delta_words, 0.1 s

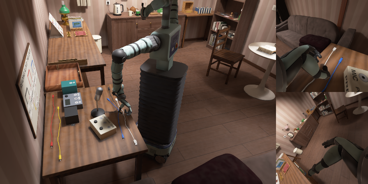R 32 473 2085, -68 28 68, 72 43 54, 81, tips 13 -10 103, 18 89 104, 3 90 105. L -63 908 1078, -23 72 -65, -96 -7 26, 19, tips 14 -18 90, 14 -62 92, 5 -37 62. Base. Camera 998, 2 55 83, 100 -4 0

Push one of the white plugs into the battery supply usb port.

R right 0 L right 22 down 8 near 33 tipaway 2 ccw 9 open 1t500501500m500500500 B500500500
